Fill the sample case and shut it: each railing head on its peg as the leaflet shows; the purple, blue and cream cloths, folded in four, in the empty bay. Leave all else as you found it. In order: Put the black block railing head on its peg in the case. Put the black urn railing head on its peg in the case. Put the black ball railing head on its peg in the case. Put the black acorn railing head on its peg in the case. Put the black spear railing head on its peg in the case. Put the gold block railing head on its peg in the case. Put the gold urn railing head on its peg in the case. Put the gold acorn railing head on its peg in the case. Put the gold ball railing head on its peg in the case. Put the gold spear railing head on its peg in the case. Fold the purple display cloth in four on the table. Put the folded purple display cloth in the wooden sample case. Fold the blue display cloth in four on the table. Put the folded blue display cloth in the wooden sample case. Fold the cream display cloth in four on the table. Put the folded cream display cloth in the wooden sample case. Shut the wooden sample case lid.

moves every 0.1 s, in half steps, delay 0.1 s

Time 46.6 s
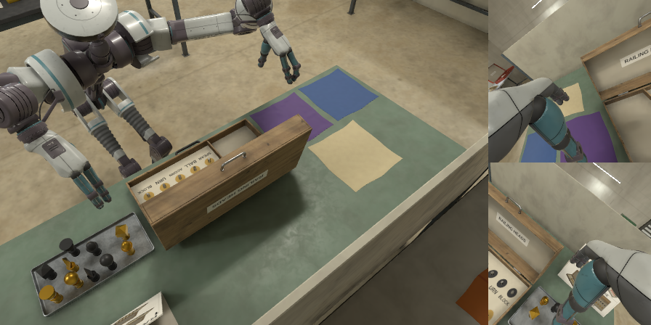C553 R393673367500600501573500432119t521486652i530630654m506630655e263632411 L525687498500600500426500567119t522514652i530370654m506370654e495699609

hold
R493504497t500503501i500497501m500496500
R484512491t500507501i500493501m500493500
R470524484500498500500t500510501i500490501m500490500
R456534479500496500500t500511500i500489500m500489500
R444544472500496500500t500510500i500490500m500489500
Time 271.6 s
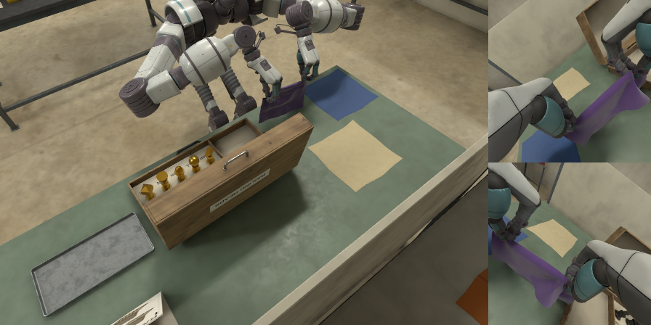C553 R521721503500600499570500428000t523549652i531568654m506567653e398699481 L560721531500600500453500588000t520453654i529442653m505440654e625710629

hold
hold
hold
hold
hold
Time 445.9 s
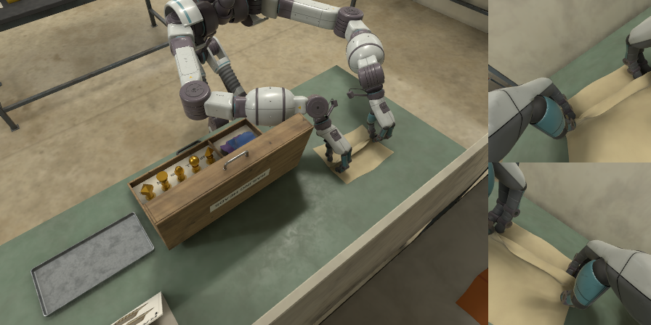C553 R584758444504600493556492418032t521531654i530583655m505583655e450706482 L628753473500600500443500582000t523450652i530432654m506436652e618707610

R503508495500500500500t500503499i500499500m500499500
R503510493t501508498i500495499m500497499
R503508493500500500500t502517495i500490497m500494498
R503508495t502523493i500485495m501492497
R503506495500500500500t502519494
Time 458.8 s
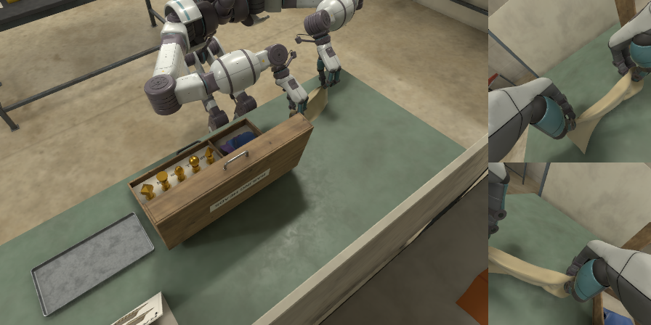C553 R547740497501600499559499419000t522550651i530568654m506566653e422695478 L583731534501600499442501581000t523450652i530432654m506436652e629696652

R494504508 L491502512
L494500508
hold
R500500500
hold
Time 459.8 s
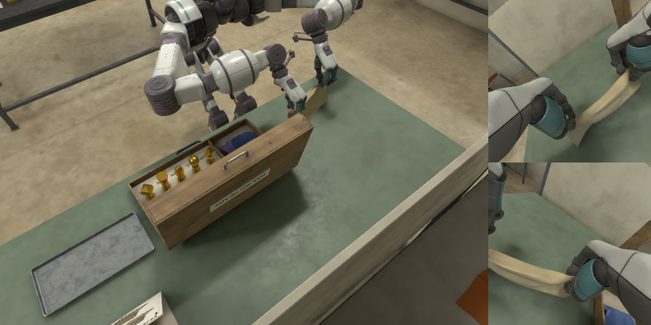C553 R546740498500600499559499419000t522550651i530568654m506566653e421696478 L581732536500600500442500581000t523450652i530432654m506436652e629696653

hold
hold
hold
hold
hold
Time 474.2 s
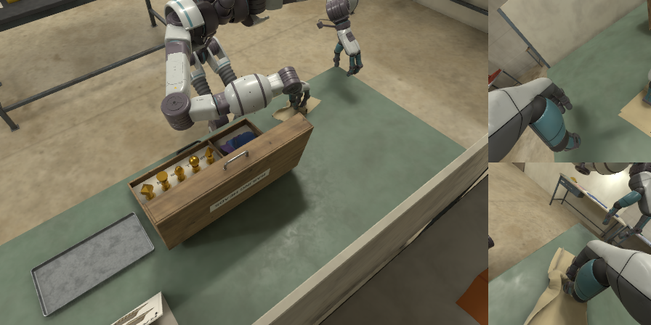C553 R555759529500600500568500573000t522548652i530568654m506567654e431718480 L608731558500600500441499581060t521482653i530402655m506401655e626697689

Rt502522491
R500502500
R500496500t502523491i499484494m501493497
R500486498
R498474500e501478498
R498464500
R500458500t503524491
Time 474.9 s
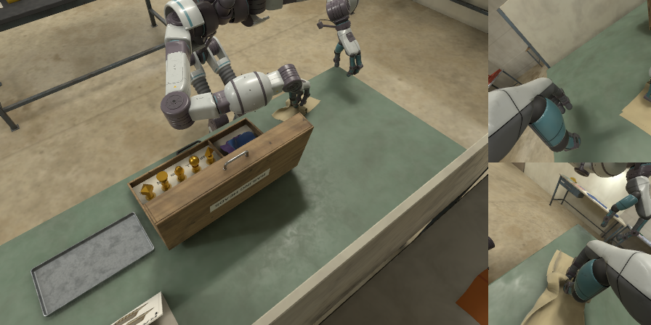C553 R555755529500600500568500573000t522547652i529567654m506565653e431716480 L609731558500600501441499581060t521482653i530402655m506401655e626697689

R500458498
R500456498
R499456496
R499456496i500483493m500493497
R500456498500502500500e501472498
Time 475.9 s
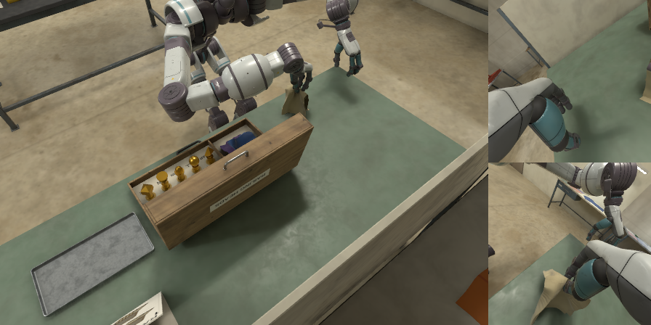C553 R554732527500600500569500572000t522548653i530568655m505565654e433705479 L608731558500600500441499581060t521482653i530402655m506401655e625697689

R496460491m501492497e496472499
R491462486500504502500
R486468476500504502500t502525490m501492496
R483476469500506500500
R481486463500506500500t502526490
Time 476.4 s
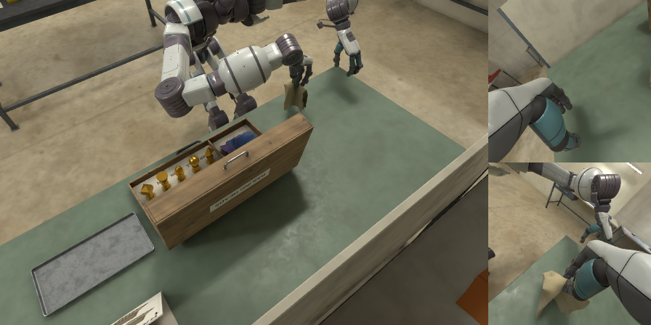C553 R552722523500600500571500570000t523548653i532567655m505565654e431699479 L609731558500600500441499581060t521482653i530402655m506401655e625697689

R479492462500506500500i497482492
R479496462498508500500
R479498462498508500500m501492496
R479498464500506500500
R479500464500506500500e471496500
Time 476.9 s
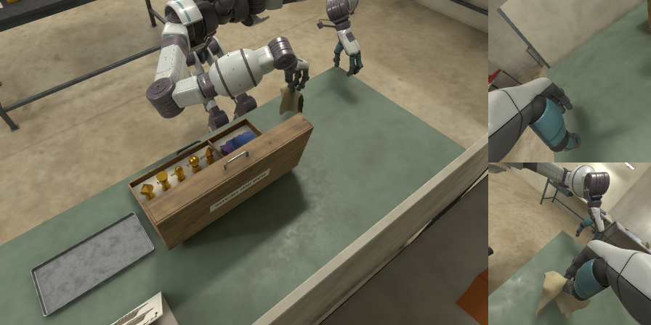C553 R546720513500600500576500565000t522548653i530568655m506565654e424699478 L609731558500600500441499581060t521482653i530402655m506401655e625697689

R482498467500506500500e471492500
R485498471500506500500
R489498480
R492500485498502500500
R496500493
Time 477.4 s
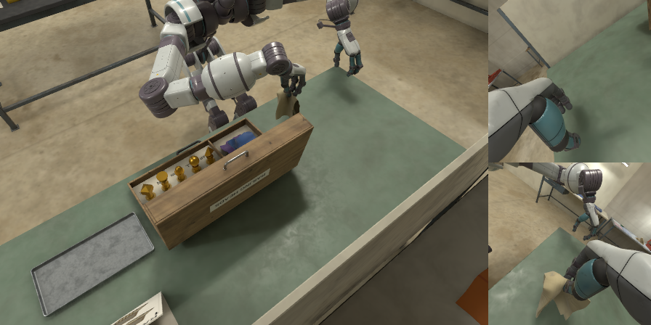C553 R542719505500600500578500562000t522548653i530568655m506565654e417698479 L608731558500600500441499581060t521482653i530402655m506401655e625697689

hold
hold
R500500500
hold
hold
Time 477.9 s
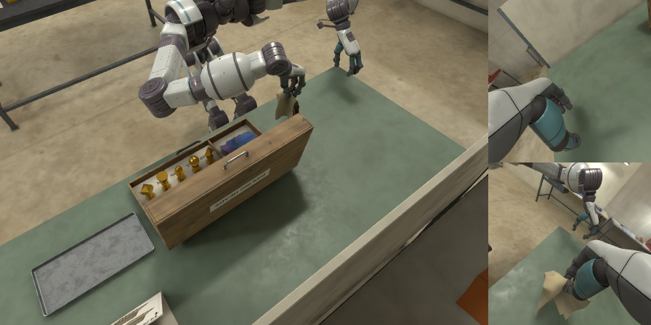C553 R542719505500600499579500562000t522548653i530568655m506565654e417698479 L609731558500600500441499581060t521482653i530402655m506401655e625697689

hold
hold
hold
hold
hold
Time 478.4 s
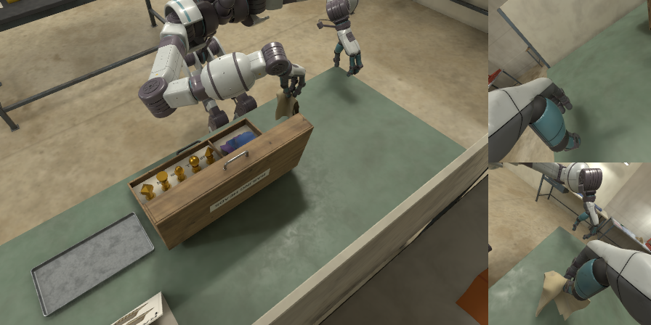C553 R542719505500600499579500562000t522548653i530568655m506565654e417698479 L608731558500600500441499581060t521482653i530402655m506401655e625697689

hold
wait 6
R497502497502502500500
R492504492
R487508489
R482510486
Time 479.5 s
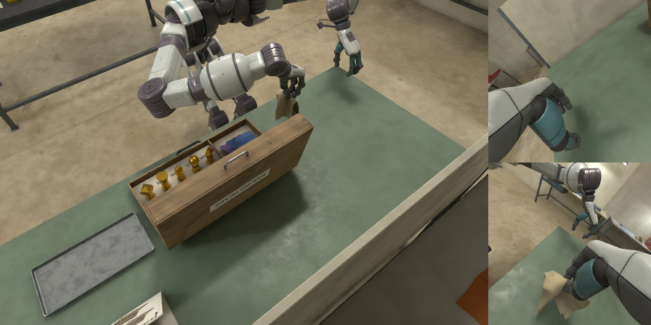C553 R541720504500600500579500561000t522548653i530568655m506565654e416699479 L609731558500600500441499581060t521482653i530402655m506401655e625697689

R479512482
R477512479500502500500
R474514477
R474514477498502500500
R474514477e474500504
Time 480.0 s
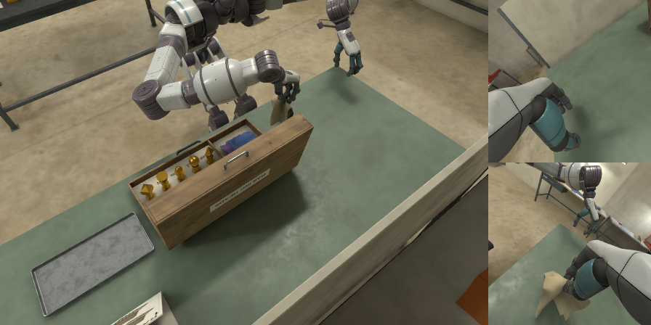C553 R535723499501600500580499561000t522548653i530568655m506565654e409701479 L609731558500600500441499581060t521482653i530402655m506401655e625697689

R475514479500502502500e472500504
R475514479e472504504
R475514479
R474512477500502500500
R474512477
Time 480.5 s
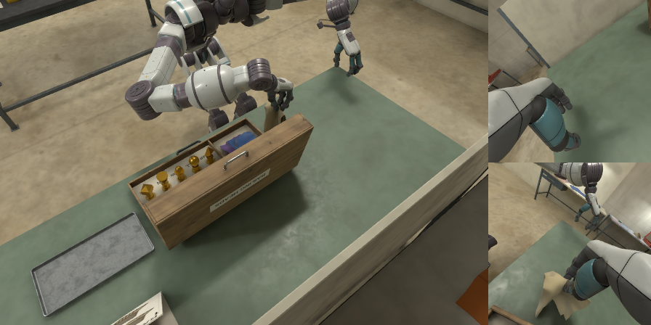C553 R529727493500600500580500559000t522548653i530568655m506565654e402703480 L608731558500600500441499581060t521482653i530402655m506401655e625697689

R475512479
R473512480
R472512478
R473510480
R473510480e473498506
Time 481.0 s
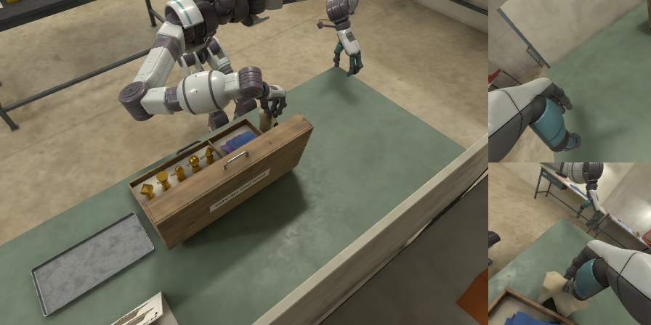C553 R521730487500600500581500559000t522548653i530568655m506565654e395705482 L609731558500600500441499581060t521482653i530402655m506401655e625697689

R471510480
R471510480
R472510478
R473512480
R473514480
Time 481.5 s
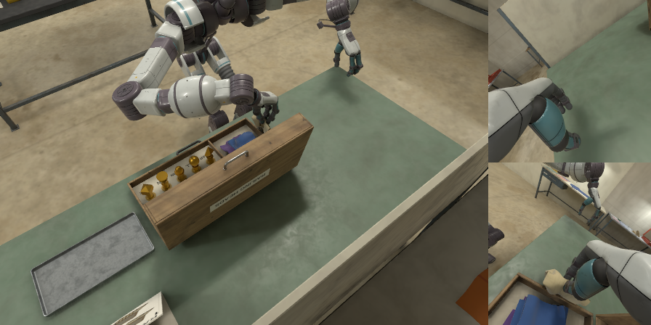C553 R514733481500600500581500559000t522548653i530568655m506565654e388706484 L608731558500600500441499581060t521482653i530402655m506401655e626698689

R473514480
R473514480
R473514482e476500510
R473516482e476500510
R473516482e478502509
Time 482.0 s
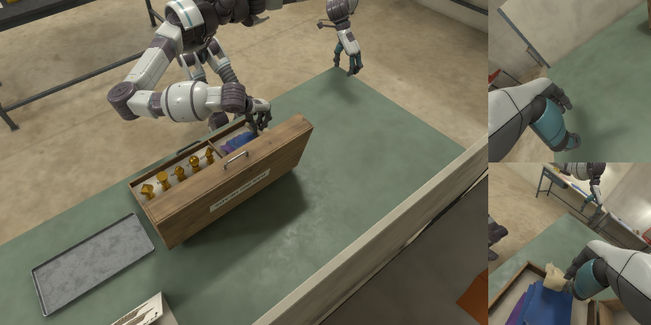C553 R506737476500600500581500559000t522548653i530568655m506565654e382707486 L609731558500600500441499581060t521482653i530402655m506401655e625697689

R473516482e483500506
R475514479
R473514480
R473514480
R473516482
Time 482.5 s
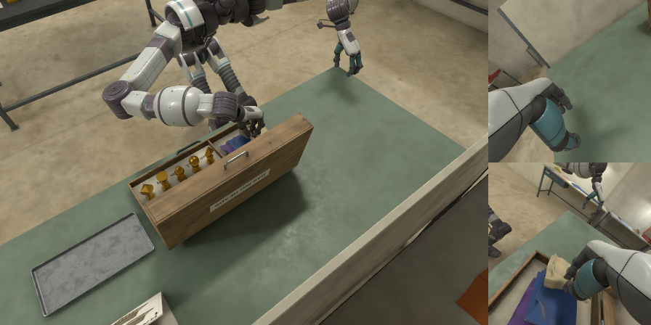C553 R499741471500600500581500559000t522548653i530568655m506565654e377707488 L609731558500600500441499581060t521482653i530402655m506401655e626698689

R473516482
R473514482
R473514482
R473514482
R476512483
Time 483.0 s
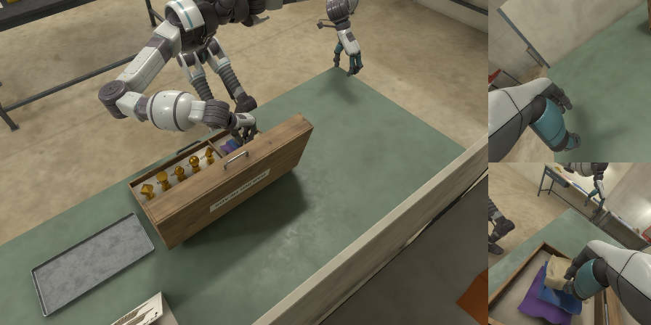C553 R492745466500600500581500559000t522548653i530568655m506565654e372709490 L609731558500600500441499581060t521482653i530402655m506401655e626697689

R480510484
R485508487
R488506491
R490506492
R493504496
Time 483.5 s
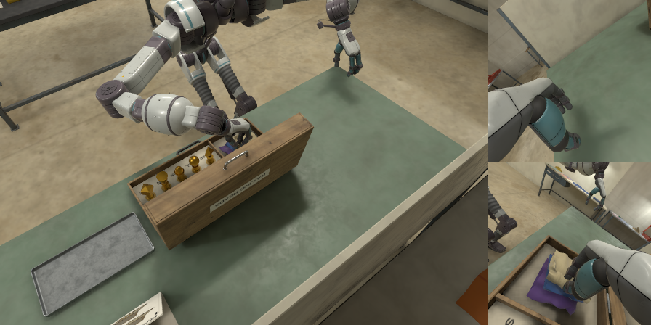C553 R487748462500600500581500559000t522548653i530568655m506565654e369709492 L609731558500600500441499581060t521482653i530402655m506401655e626697689

R495502497
hold
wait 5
Rt502525490
R498500499t501515494i499490496m500498498
R495500497t500499499i500503499m500508500
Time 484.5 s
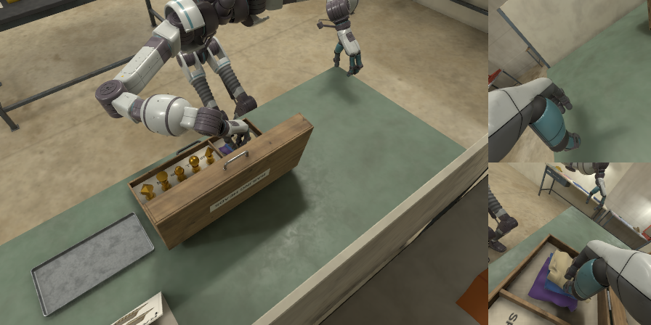C553 R486748461500600500581500559000t522548653i530568655m506565654e369710492 L608731558500600500441499581060t521482653i530402655m506401655e626697689

R493500496t500489500i500512500m500513500e493494504
R490500494t500487501i500512500m500514501e493494504
R490500494i500510500e498494500
R492502494t500496500i500503500m500503500
R495500495
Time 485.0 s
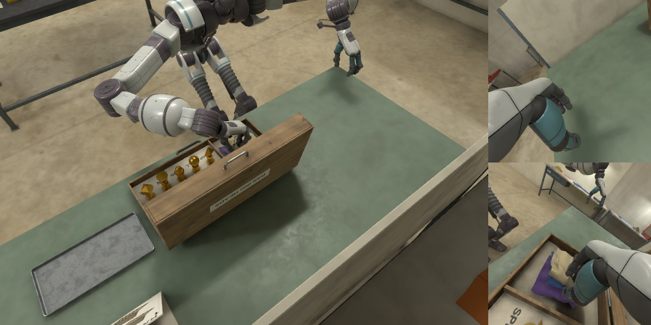C553 R484748460500600500581500559022t522537653i530579655m506580655e368709492 L608731558500600500441499581060t521482653i530402655m506401655e625697689

R495498497i500499500
hold
R498500499
hold
hold
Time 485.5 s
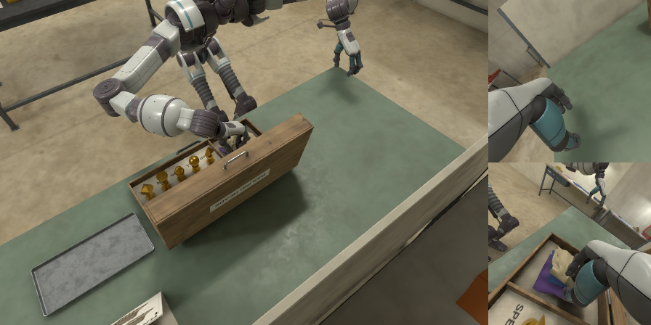C553 R483748459500600500581500559022t522537653i530580655m506580654e367708493 L608731558500600500441499581060t521482653i530402655m506401655e626697689

hold
R502494500
R502486501
R502478501
R502472501
R503466503
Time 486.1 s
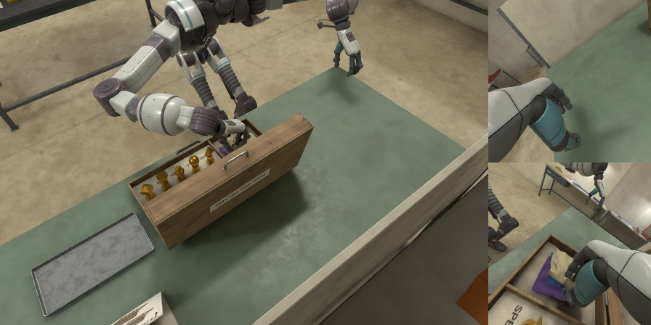C553 R483745459500600500581500559022t522537653i530579654m506580654e368708492 L608731558500600500441499581060t521482653i530402655m506401655e626697689

R503462503
R503464503
R504470501
R502478501
R502486501
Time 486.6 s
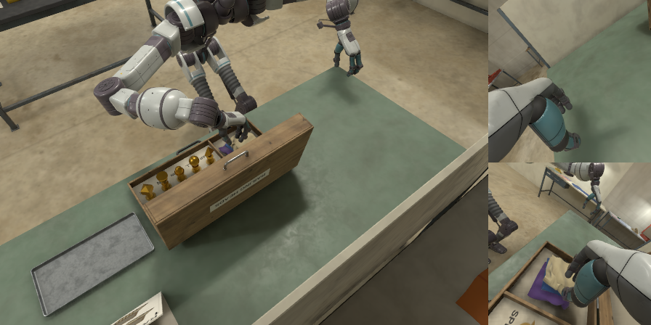C553 R484736460500600500581500559022t522537653i530579654m506580654e369706491 L608731558500600500441499581060t521482653i530402655m506401655e626697689

R500494500
hold
hold
hold
R500496500 L500496500
R500486500e504506501 L500486500e500508498
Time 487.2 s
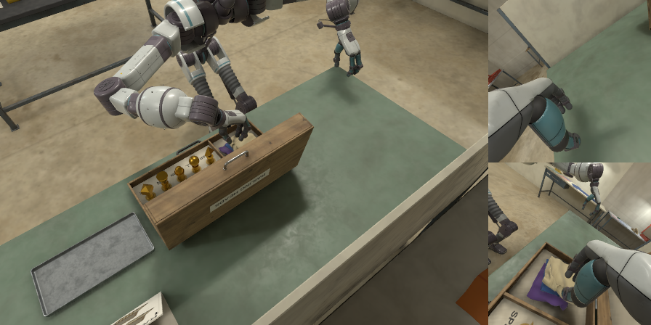C553 R484734460500600500581500559022t522537653i530579654m506580654e370705491 L608731558500600501441499581060t521482653i530402655m506401655e626697689

R500472500e510510500 L500474500498500499500e499508496
R500462500498500500500e513508501 L500464500e499502494
R500456502e516502500 L498454500e498494490
R500446500e516490500 L500446500e498484490
R500454500500500500500e515486501 L500454500e498482492
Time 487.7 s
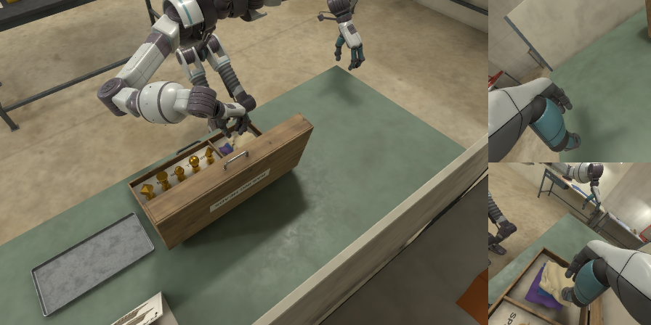C553 R484724460500600499581500559022t522537653i530579654m506580654e372707491 L608721558500600499441501581060t521482653i530402655m506401655e625698687

R502460500e513484501 L500460500e498480492
R500464500e511482502 L500464498e497480495
R500458500e511478502 L500460500e497478495
R500458500e511476502 L500458500e497476495
R500458500e511476502 L500458500e497476495
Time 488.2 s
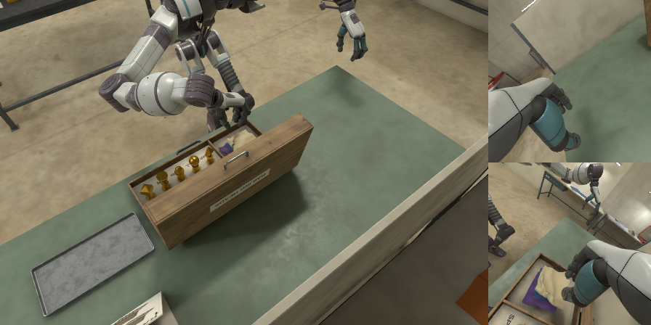C553 R484713460501600499581500559022t522537653i530579654m506580654e376702492 L608709558500600499441501581060t521482653i530402655m506401655e625692685

R502460500e511476502 L500460500e497476495
R502458500e513476501 L500458500e497476495
R500460500e511478504 L500460500e497478495
R500458500e511476504 L500458500e497476495
R500460500e511476504 L500460500e497476495
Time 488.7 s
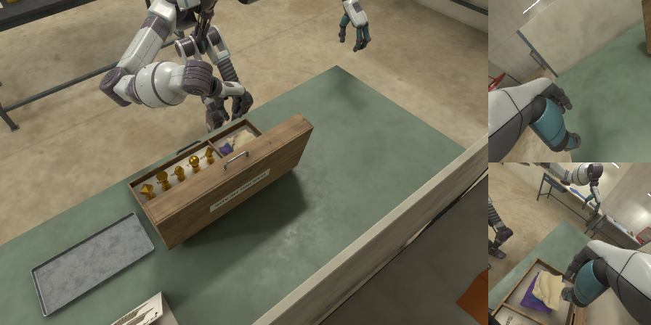C553 R484702460501600499581500559022t522537653i530579654m506580654e379695492 L608698558500600499441501581060t521482653i530402655m506401655e624686684

R500462500e511478504 L500464500e495478495
R500464500e513480505 L500464498e494482493
R500468500e514480507 L500468498e492484494
R500478500e512484507 L500478500e491488496
R502494500e513502505 Le493504496
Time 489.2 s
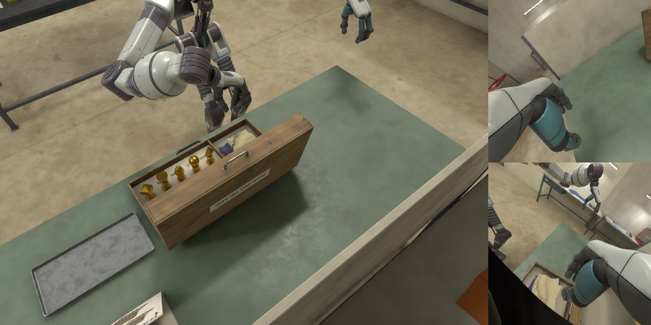C553 R484692460501600499581500559022t522537653i530579654m506580654e382689494 L608688558500600499441501581060t521482653i530402655m506401655e622680682

R502504500e511512502 L502502500
hold
hold
hold
R498496500500502500500t500499500i500501500m500501500 L498498500
